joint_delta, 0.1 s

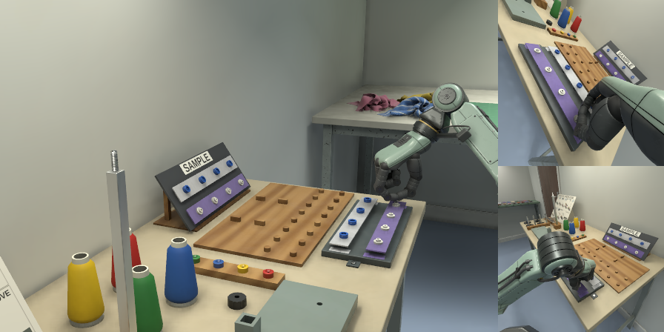R joints 36 9 119 35 -106 -49, 496 -154 838, 0 0 -100, 87 49 0, 0, tips 21 47 128, 26 61 130, 8 54 76, -14 52 67. Torso joints 575. Camera 345 1061 1272, 38 -88 -28, -92 -39 -1

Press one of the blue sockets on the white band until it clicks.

R486518477493510507501t501505498i500496498m500500499r500500500
